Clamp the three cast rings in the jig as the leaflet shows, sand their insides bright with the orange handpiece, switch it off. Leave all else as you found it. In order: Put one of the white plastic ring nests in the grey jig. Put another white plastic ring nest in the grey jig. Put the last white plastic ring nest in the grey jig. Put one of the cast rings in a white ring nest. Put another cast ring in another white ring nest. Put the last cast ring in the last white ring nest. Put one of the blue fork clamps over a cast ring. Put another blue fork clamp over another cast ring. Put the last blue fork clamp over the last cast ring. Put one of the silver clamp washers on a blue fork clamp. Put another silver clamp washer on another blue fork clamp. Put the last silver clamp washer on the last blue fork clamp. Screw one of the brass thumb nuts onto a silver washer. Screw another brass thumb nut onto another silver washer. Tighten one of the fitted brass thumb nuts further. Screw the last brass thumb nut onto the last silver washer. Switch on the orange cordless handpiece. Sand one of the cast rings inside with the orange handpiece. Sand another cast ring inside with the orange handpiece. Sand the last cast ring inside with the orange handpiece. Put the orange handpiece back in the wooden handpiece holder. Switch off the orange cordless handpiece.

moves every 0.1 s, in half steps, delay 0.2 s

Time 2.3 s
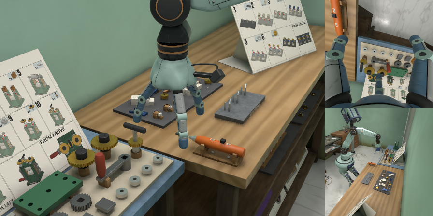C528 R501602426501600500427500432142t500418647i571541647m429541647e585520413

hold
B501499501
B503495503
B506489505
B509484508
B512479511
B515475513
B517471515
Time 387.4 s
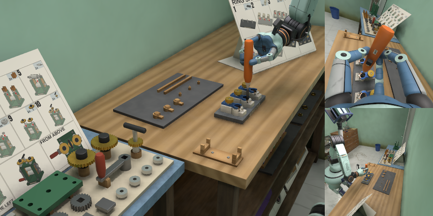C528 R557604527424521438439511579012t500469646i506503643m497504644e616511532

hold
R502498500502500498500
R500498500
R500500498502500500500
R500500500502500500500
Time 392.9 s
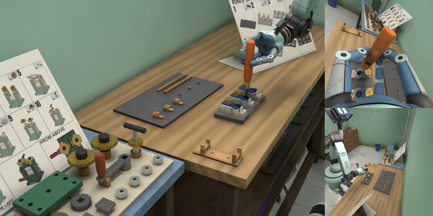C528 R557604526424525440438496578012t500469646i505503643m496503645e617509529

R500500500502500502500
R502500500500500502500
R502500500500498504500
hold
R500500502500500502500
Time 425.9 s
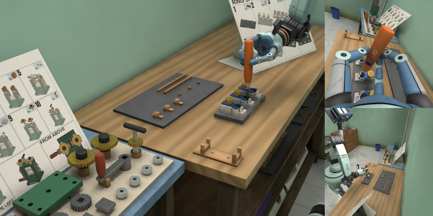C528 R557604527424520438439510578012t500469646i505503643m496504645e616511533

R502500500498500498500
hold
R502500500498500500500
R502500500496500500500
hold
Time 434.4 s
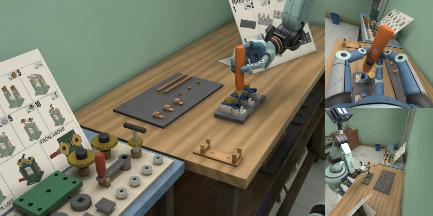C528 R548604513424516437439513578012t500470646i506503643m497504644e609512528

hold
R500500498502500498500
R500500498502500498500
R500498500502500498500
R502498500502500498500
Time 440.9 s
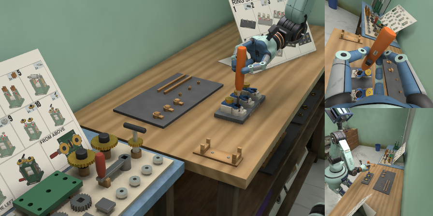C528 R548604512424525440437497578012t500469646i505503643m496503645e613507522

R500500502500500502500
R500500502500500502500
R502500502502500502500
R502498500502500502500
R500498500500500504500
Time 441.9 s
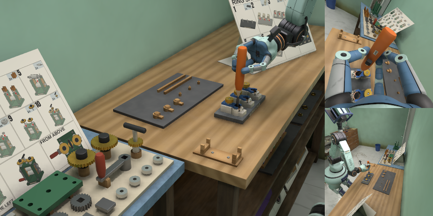C528 R548604512423522440437494578012t500469646i505503643m496503645e612508524

R500500500500500504500
hold
R500500502
hold
hold
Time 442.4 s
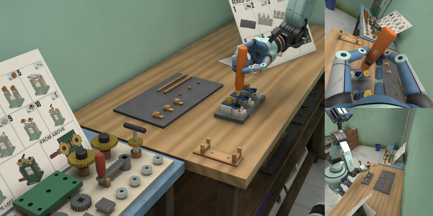C528 R548603512423519440437492578012t500469646i505503643m496503645e611509525

hold
hold
hold
R502500500500500502500
R502500500500500504500
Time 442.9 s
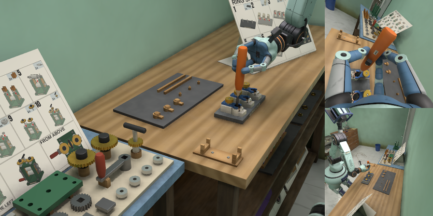C528 R548603512423519440437492578012t500469646i505503643m496503645e611509525

R500500502500500504500
R500500502498500504500
R500500500498500504500
R500500500500500504500
R500500500500498504500
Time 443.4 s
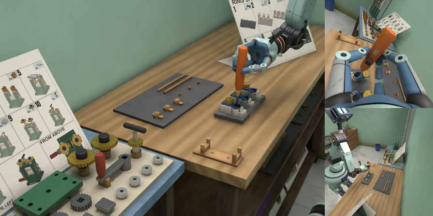C528 R549603512422516440438491578012t500469646i505503643m496503645e610510526

R502500502498498504500
R502500502498500504500
R500500502498500504500
R500500500498500504500
R500500500498500504500
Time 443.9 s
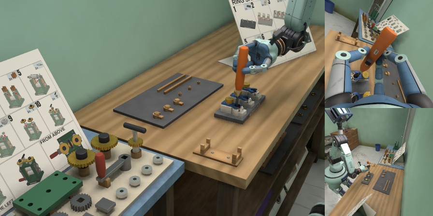C528 R549603512422513439437490577012t500469646i505503643m496503645e609512528

R500500502498500504500
R500500502499500506500
R500500500497500506500
hold
R500500502498500504500
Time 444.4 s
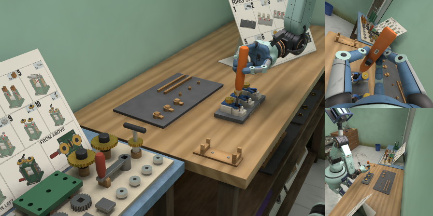C528 R549603512422508439438489578012t500469646i504503643m495503645e608514530

R500500502496498504500
R500500500496498504500
R500502500498500504500
R500500500496500504500
hold
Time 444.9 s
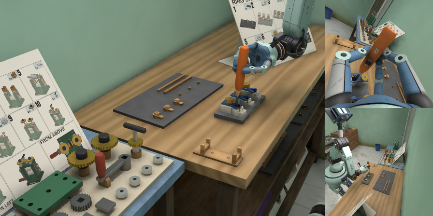C528 R549603512422503438438490578012t500469646i505503643m496503645e607516532

R500500502496500502500
R500502500496500504500
hold
R500500500498500502500
R500500502496500502500
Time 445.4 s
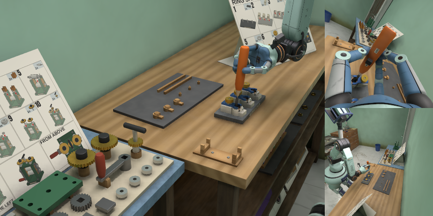C528 R549603512422499438438491578012t500469646i505503643m496503645e605519534

R500500502496500504500
R500500500496500504500
R500500500496500502500
R498500500496500502500
hold
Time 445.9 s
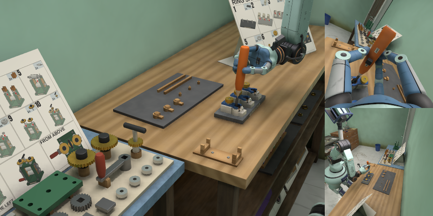C528 R549603512422495438438491578012t500469646i505503643m496503645e604521536

R500500500498500502500
R500500500496500502500
R500500500496498502500
R500500500496498502500
hold
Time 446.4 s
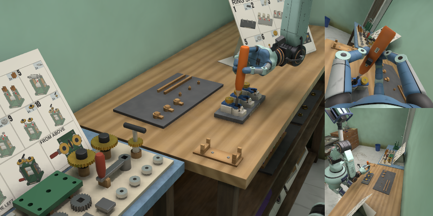C528 R549604512422493438438493578012t500469646i505503643m496503645e603522537

R498500500498500502500
R498500500496500502500
hold
R500500500496500500500
hold
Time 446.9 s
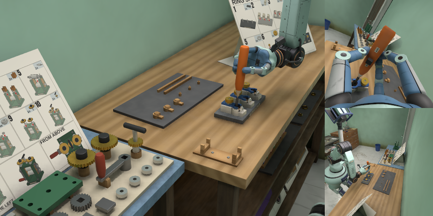C528 R549604513423490437438494578012t500469646i505503643m496503645e603524538

hold
R500500500498500500500
R500500500496500500500
hold
R498500500498500502500
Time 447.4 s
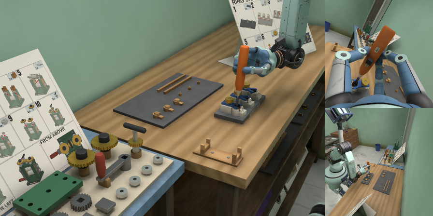C528 R549604513423489438438496578012t500469646i505503643m496503645e602525538

hold
R500500500498500500500
hold
hold
hold
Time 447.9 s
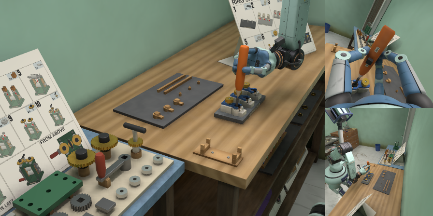C528 R549604513423487438438497578012t500469646i505503643m496503645e602525539

hold
R498500500498500500500
hold
R500500498496500500500
R500500498
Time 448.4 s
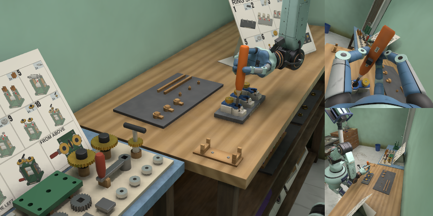C528 R549604513423487438437498578012t500469646i505503643m496503645e602526539

hold
R498500500498500500500
hold
R500500500496500500500
R500500500
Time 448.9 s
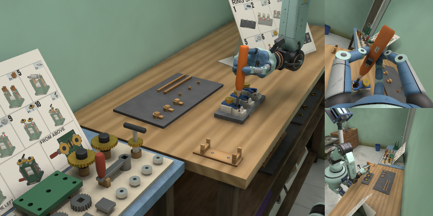C528 R549604513423486438437500578012t500469646i505503643m496503645e601526539

R500500500498500498500
hold
R498500500498500500500
R498500500498500500500
R500500500498500498500
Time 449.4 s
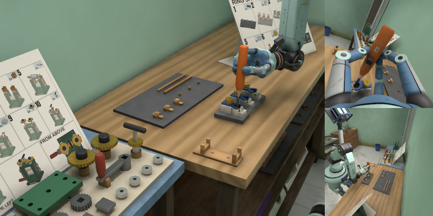C528 R549604513423486438437502578012t500469646i505503643m496503645e601526539

hold
R500500498498500500500
R498500498496500498500
hold
hold
